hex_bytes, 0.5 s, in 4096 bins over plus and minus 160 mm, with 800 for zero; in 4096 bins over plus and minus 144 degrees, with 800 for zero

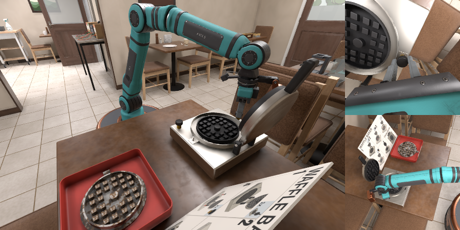R 269 347 552, 0 100 0, 40 0 91, 28. Camera 1200, -1 54 84, 100 2 0

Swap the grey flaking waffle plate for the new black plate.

800801800802801585A22
